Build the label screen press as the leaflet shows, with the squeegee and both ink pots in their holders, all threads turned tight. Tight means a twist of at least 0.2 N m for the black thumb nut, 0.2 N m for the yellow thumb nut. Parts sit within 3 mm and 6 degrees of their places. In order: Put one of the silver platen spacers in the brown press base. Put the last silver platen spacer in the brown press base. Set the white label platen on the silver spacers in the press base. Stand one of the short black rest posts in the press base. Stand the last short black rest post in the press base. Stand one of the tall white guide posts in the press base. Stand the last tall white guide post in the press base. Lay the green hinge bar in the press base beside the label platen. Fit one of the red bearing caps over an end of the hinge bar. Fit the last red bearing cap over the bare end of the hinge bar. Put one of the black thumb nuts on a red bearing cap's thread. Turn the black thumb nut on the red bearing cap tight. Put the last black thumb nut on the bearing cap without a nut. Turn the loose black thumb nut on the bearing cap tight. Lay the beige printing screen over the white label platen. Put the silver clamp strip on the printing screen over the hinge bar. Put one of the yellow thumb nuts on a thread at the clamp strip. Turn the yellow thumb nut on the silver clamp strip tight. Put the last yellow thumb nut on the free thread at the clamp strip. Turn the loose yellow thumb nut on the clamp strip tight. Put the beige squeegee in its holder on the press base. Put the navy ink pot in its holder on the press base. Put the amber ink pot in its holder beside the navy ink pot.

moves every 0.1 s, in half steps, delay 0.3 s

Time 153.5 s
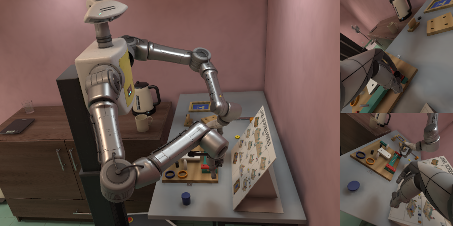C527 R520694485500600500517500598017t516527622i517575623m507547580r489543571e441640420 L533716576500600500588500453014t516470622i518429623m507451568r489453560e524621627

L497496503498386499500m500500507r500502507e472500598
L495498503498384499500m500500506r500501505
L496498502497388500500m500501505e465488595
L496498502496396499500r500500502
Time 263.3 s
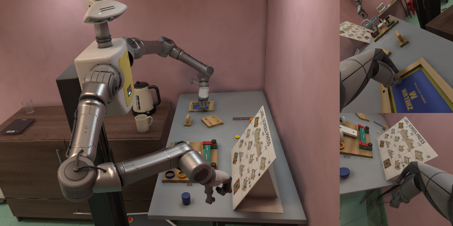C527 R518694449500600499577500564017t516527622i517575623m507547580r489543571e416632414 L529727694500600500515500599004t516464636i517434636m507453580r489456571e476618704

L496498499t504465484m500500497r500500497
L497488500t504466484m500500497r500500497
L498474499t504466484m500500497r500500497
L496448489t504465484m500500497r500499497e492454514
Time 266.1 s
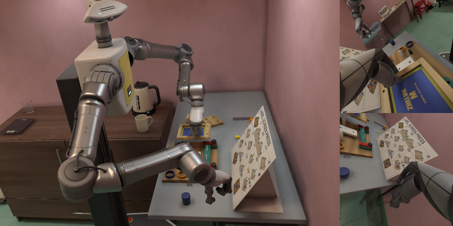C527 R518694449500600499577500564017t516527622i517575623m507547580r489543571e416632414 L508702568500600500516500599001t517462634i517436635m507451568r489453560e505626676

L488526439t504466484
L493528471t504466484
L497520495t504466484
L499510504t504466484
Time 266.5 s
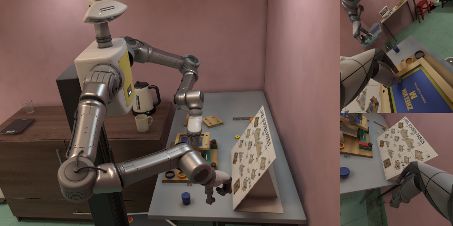C527 R518694449500600500577500564017t516527622i517575623m507547580r489543571e416632414 L504702544500600501516499599001t517462634i517436635m507451568r489453560e511637655

Lt504466484
Lt504466484
Lt504466484
L497498503t504466484
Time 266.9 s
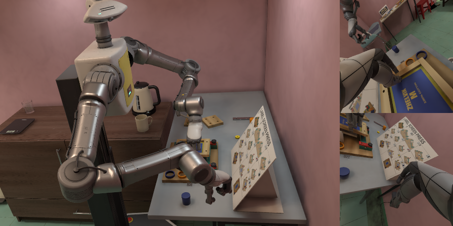C527 R518694449500600499577500564017t516527622i517575623m507547580r489543571e415632414 L503706540500600500515500599001t517461634i517436635m507451568r489453560e510642651

L497502503500498500500t504466484
L499506504t504466484
L499508504t504466484
L497508503t503466484
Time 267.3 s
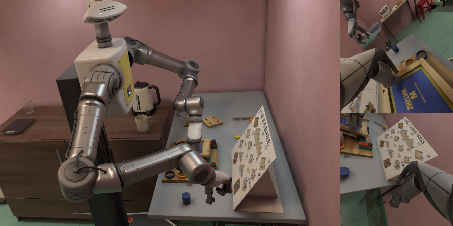C527 R518694449500600500577500564017t516527622i517575623m507547580r489543571e415632414 L503707540500600500515500599001t517461634i517436635m507451568r489453560e510642651

L497510500t503466484
L499510502t503466484
L497508503t503466484
L497508503t503466484
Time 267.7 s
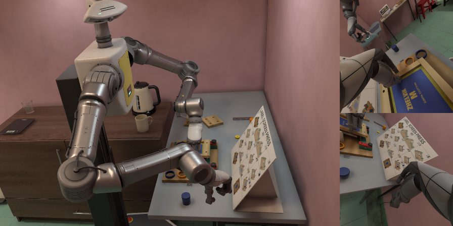C527 R518694449500600500577500564017t516527622i517575623m507547580r489543571e415632414 L503708540500600500515500599001t517462634i517436635m507451568r489453560e509643651

L499508502t503466484
L497508500t503466484
L496510502t503466484
L497510503t503466484
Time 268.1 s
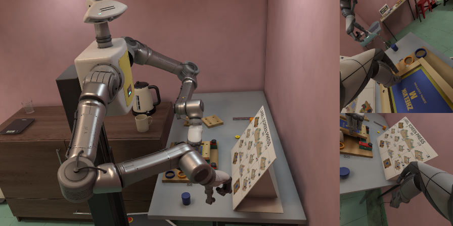C527 R518694449500600500577500564017t516527622i517575623m507547580r489543571e415632414 L503711540500600500515500599001t517462634i517436635m507451568r489453560e508644651

L499508502t503466484
L497508500t503466484
L497508503t503466484i507534482
L497508503t503466484
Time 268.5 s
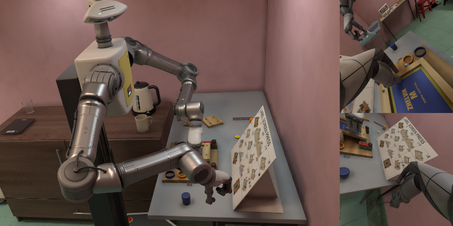C527 R518694449500600500577500564017t516527622i517575623m507547580r489543571e415632414 L503713540500600500515500599001t517462634i517436635m507451568r489453560e508646650

Lt503466484
L499498502t503466484
Lt503466484
Lt503466484
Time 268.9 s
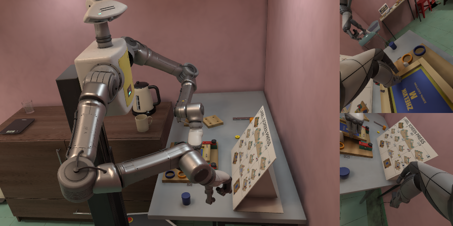C527 R518694449500600500577500564017t516527622i517575623m507547580r489543571e415632414 L503716540500600500515500599001t517462634i517436635m507451568r489453560e507647650

Lt503466484
Lt503466484
Lt503466484
Lt503467485i507532484
Lt501484494i503517494
L497496503t500501500i500501500
Li500499500
L499496502
L497496500t500499500i500499500
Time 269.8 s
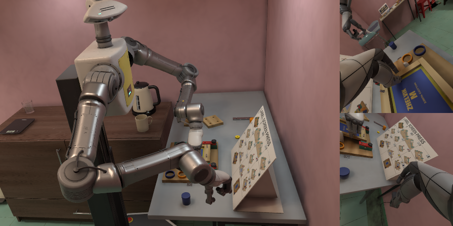C527 R518694449500600500577500564017t516527622i517575623m507547580r489543571e416632414 L503715540500600500515500599003t516462635i517436635m507451568r489453560e507647650

L497494500t500500499i500499500
L497490503t499505499i499495499m500500501r500501501
L497482503t499507499i499494499m500501505r500502505
L497462503t499505500i499496500m500501504r500503507
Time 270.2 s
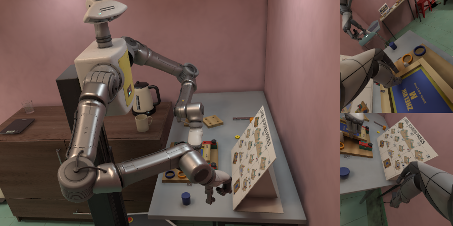C527 R518694449500600500577500564017t516527622i517575623m507547580r489543571e415632414 L503715540500600500515500599006t516464635i517434636m507451568r489453560e507647650

L497442500t500501500i500500501m499501507r500502507
L499440502i500502500m499500505r500501505
L499454502m500499504r500500504
L499472502m500500502
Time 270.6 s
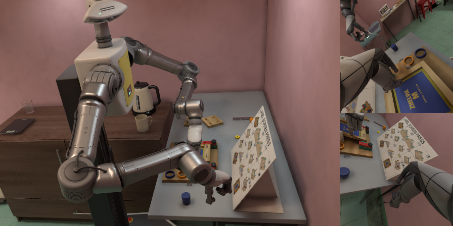C527 R518694449500600500577500564017t516527622i517575623m507547580r489543571e415632414 L503709540500600500515500599014t515470634i516428635m507452572r489456566e508644651

Lm500500502
Lm500500502
Lm500500502
Lm500500502
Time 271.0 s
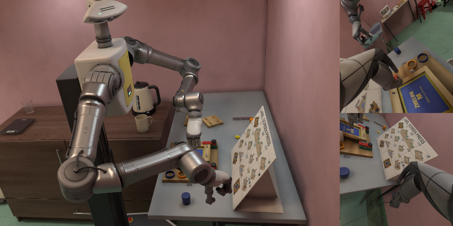C527 R518694449500600500577500564017t516527622i517575623m507547580r489543571e415632414 L503701540500600500515500599012t515469634i516430635m507453577r489456571e511639651

Lt500501501i500497501
Lt498510502i499486502
L497498503t496525502i500474502
Lt495533499i500469499m500500501
Lt496530497i501473497
hold
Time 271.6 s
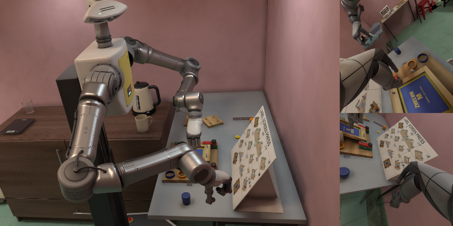C527 R518694449500600500577500564017t516527622i517575623m507547580r489543571e415632414 L503701540500600500515500599017t515472635i516425636m507453579r489456571e511639651

hold
hold
L499498504500498500500t500498500
L507502516500488500500t501495501i500504501
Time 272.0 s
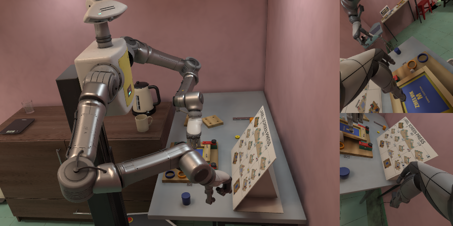C527 R518694449500600500577500564017t516527622i517575623m507547580r489543571e415632414 L503701540500600500515500599071t509508634i516389635m507453580r489456571e511639651

L521506532500476500500t501492501i499507501
L539510560500456500500t502490500i500509500
L556514584500436500500t502490500i500507499
L564518595498426499500t502491499
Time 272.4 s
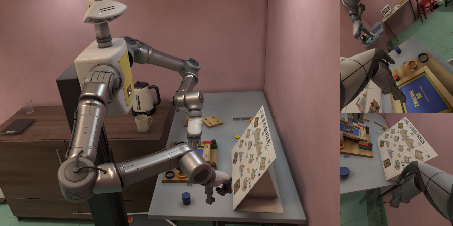C527 R518694449500600500577500564017t516527622i517575623m507547580r489543571e415632414 L504701541500600500511500599070t509507634i517390635m507453580r489456571e510640653

L568520598500422497500t502491495i500505499
L571520600501422498500t503490492i500507496
L571520600501422498500t503490490i500510493
L571520600501420498500t502491493i500510491
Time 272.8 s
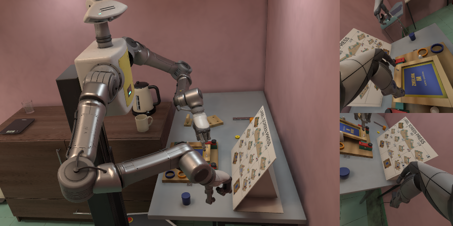C527 R518694449500600500577500564017t516527622i517575623m507547580r489543571e415632414 L515704557499600500468500595051t511495634i516402635m507453580r489456571e496649668

L572522602501420498500t502492496i500509492e447532511
L571520600503422497500i500509496e460528501
L569520602503420497500t499499502i500504500m500500499r500500499e471530492
L571520600501420498500t499507503i500499499m499500500r500501500e481530482
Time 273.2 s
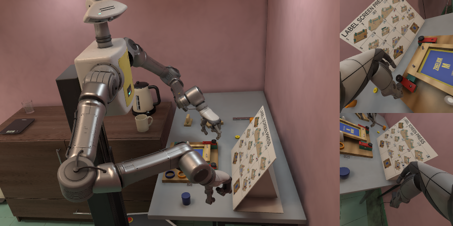C527 R518694449500600500577500564017t516527622i517575623m507547580r489543571e416632414 L531708578499600499421499561032t514481623i517414628m507453580r489456571e480658677

L572518599501420498500t499504499i500500499e493526474
L572518599503420497500t500499498i500502499r500500501e503524464
L571520600504420498500t501496498e513520459
L571518600503420500500t501495500i500502500m501500500e525516453
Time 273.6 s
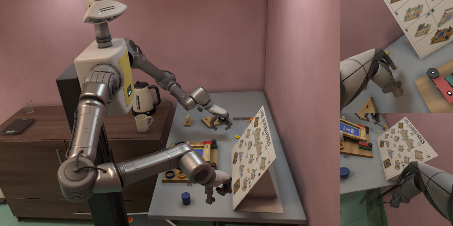C527 R518694449500600500577500564017t516527622i517575623m507547580r489543571e416632414 L547713600499600499400499506027t515480624i517421625m507453580r489456571e473663676

L572518599501422498500t500499500i500502500e536510449
L572518599503422500500t501491498i502511497m500500498r500500498e548502444
L570518598503422500500t500499500i500499500m500501500r500500499e559492437
L567518595504424498500i499497500r500500501e568482434
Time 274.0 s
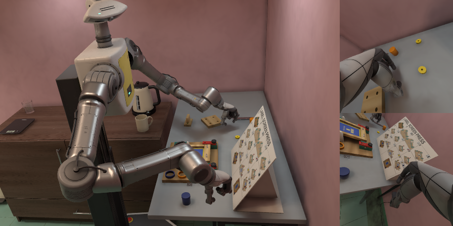C527 R518694449500600500577500564017t516527622i517575623m507547580r489543571e416632414 L563717621499600499414499449024t515478622i517422624m506453580r489456572e475667669

L562516589503428497500m500500501r500500501e575470432
L545510565501446498500t500501500
L529504541501466498500
L514500521503484500500
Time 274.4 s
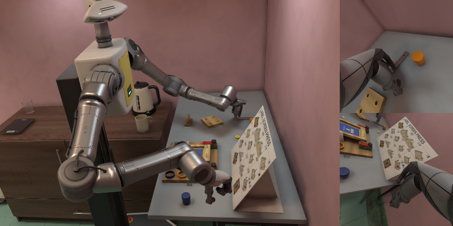C527 R518694449500600499577500564017t516527622i517575623m507547580r489543571e415632414 L579722643499600499457499410020t515475622i517424623m507454580r489456571e487666657

hold
L497496500501500498500
L496498502
hold
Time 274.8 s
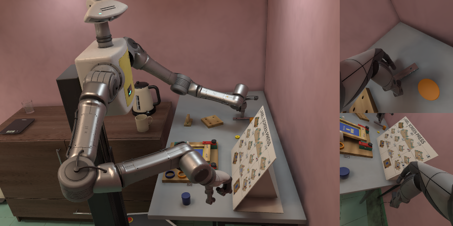C527 R518694449500600500577500564017t516527622i517575623m507547580r489543571e415632414 L586724653499600500484500401022t515476622i517423623m507453580r489456571e496661648

L500500503t500498500i500501500
L502506504t500497500i500502500
L505514507t501493499i501506499m500500498r500500498
L507526508t500499500i500501500m500499500r500501500
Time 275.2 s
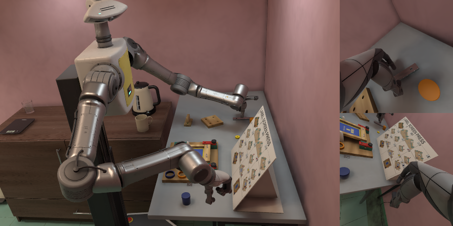C527 R518694449500600500577500564017t516527622i517575623m507547580r489543571e415632414 L586724653500600500484500401022t515476622i517423623m507453580r489456571e496661648

L507534508t500502500m500500501r500500501
L503528505r500500501
L500516503
L497508500
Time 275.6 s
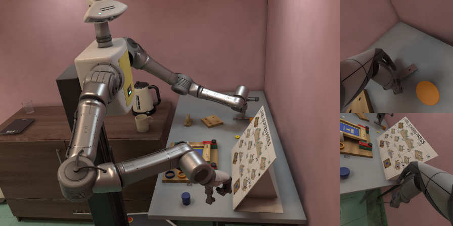C527 R518694449500600500577500564017t516527622i517575623m507547580r489543571e415632414 L588727654500600500484500401015t516471622i518427623m507453579r489457570e497660646

Li500499501
hold
Lt500500501
Lt500499501i500500501
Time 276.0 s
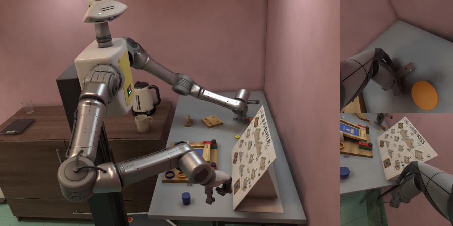C527 R518694449500600500577500564017t516527622i517575623m507547580r489543571e415632414 L589731654500600500484501401019t516474622i517425623m507453580r489457572e499660643

L496504502t501496501i500504501
Lt501495500
Lt501495500
Lt501495500i501504500
Lt500501500i501504500
Li501504501
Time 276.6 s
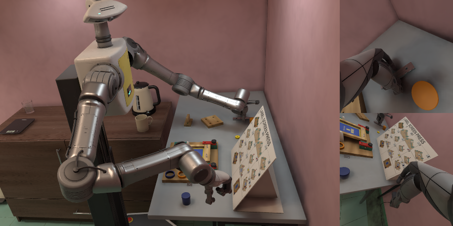C527 R518694449500600500577500564017t516527622i517575623m507547580r489543571e415632414 L589731654500600501484501401015t516471622i517427623m507453580r489457572e499660643

Li500504501
hold
Li500504500
Li500505500
Li500502500
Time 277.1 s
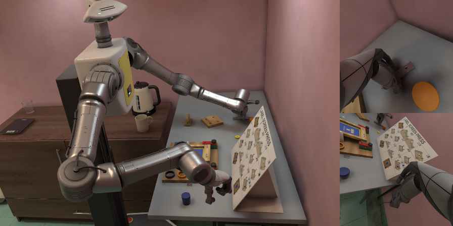C527 R518694449500600500577500564017t516527622i517575623m507547580r489543571e415632414 L589731655500600501484501401012t516471622i518431623m507453580r489457572e499660643

Lt501494499i501505499m500500499r500500499
Lt501488497i502510496m500500496r500500497
Lt502483495i503515493r500500497
L497494500t501485495m500500496r500500497
L496478499t501484496i502515494m500500497r500500497
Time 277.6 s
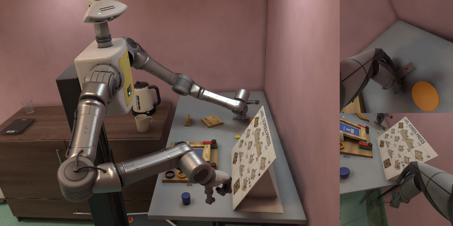C527 R518694449500600500577500564017t516527622i517575623m507547580r489543571e415632414 L589731655500600501484501401010t516470622i519433623m507453580r489457571e499660643

L492450494500502500500t501484495m500500497r500500497
L485432483500508500500t501484495m500500497r500500497
L467434458499520502500t501484494i503514493m500500497r500499497e473512540
L451446433499530502500t501484494m500500497r500499497e461522538
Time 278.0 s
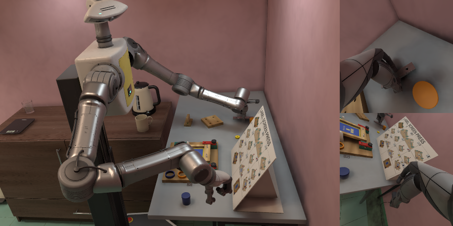C527 R519694449500600500577500564017t516527622i517575623m507547580r489543571e415632414 L588728654500600500484500401008t517468622i519434623m507453575r489457567e498660644

L438464414500538500500t501484494m500500497r500499497e456528526
L434478406500542500500t501484494m500499497e455528518
L431486401499544502500t501484494r500499498e460526511
L432486402499544502500t501484494m500499498e468522508
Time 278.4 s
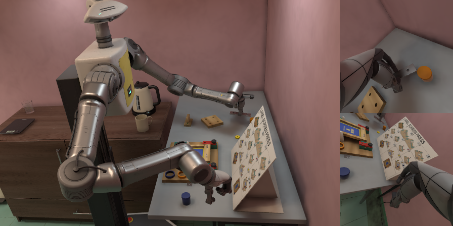C527 R518694449500600500577500564017t516527622i517575623m507547580r489543571e415632414 L581716643500600500468501405008t517468622i520435623m507453571r489456563e491664653

L431484401499546502500t502484494m500499499r500498499e473518504
L432484402499546502500t502484494e479514501
L432486402499544502500t502484494e485512496
L431486401499544502500t502484494e489510491
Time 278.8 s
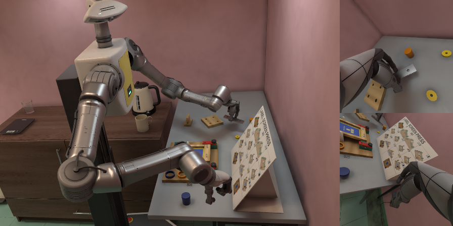C527 R518694449500600500577500564017t516527622i517575623m507547580r489543571e415632414 L566712621501600501439501421008t517468622i520435623m507452568r489454560e482670656

L431484401499544502500t502484494e492510488
L431484401499544502500t502484494e497508485
L431484401499544502500t502484494e502508481
L432482402499544502500t502484494e506506477
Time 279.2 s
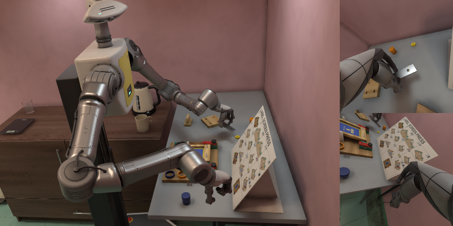C527 R518694449500600500577500564017t516527622i517575623m507547580r489543571e415632414 L552709599501600501416501446009t517468622i520435623m507451567r489453560e478672656

L432484402499546502500e510504472
L431484401499546502500e514504467
L432484402499544502500e514504463
L434488406499542502500e514502460
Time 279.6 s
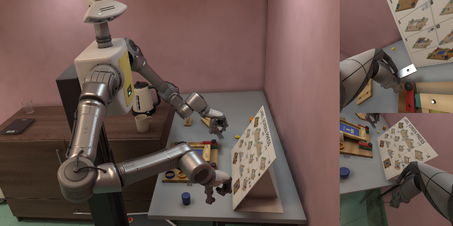C527 R518694449500600500577500564017t516527622i517575623m507547580r489543571e416632414 L537706578501600501403501476009t517468622i520435623m507451567r489453560e478674652

L446506426499534502500e508502471
L463522450497524500500
L482524475497512500500
L492518494499504502500
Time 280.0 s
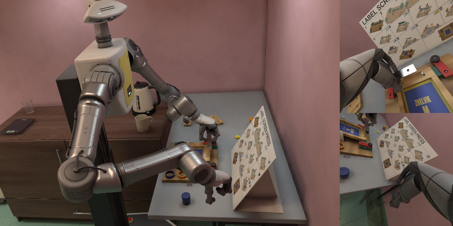C527 R518694449500600500577500564017t516527622i517575623m507547580r489543571e416632414 L523704557500600501400500507009t517468622i520435623m507451567r489453560e480675644

hold
hold
hold
L499498502497498503500
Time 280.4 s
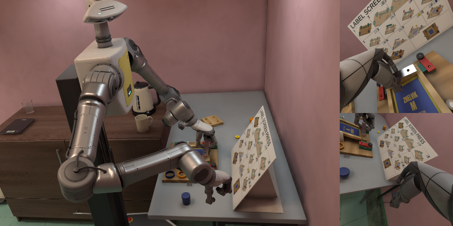C527 R518694449500600500577500564017t516527622i517575623m507547580r489543571e416632414 L520709552500600500401500515009t517468622i520435623m507451567r489453560e480676642

L500498503494494508500
L502498504493490512500
L503500505490488515500
L502502504493490512500
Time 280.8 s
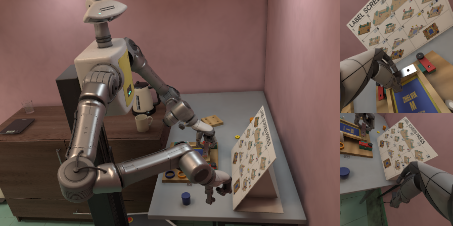C527 R518694449500600500577500564017t516527622i517575623m507547580r489543571e416632414 L520709552498600499401498514009t517468622i520435623m507451567r489453560e479676642

L500504503495494506500
L499506502
L500506503
L497506503
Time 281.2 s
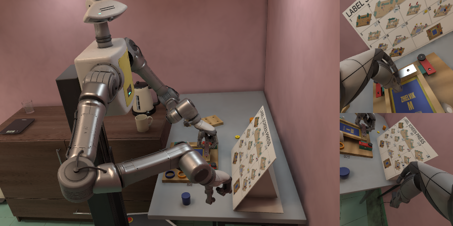C527 R518694449500600500577500564017t516527622i517575623m507547580r489543571e416632414 L521710552489599493401489507009t517468622i520435623m507451567r489453560e477677641

L497508503
L499508502
L499508502
L497506503
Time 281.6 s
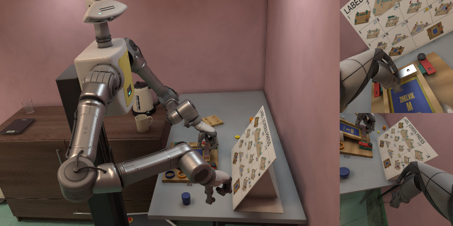C527 R518694449500600500577500564017t516527622i517575623m507547580r489543571e416632414 L521712552488599492401489506009t517468622i520435623m507451567r489453560e476678642

L497506503
L497504500e507496501
Le508496499
hold
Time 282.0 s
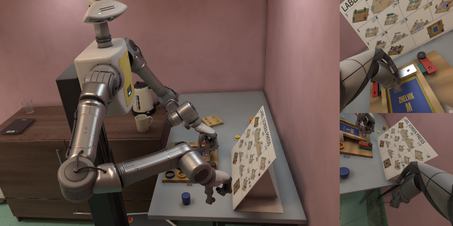C527 R518694449500600500577500564017t516527622i517575623m507547580r489543571e416632414 L521714552488599492401489506009t517468622i520435623m507451567r489453560e476678642

hold
Lt502492497i501507497
L497498503t500500499i500501500
L497496503t500501500i500499500
Lt500501500
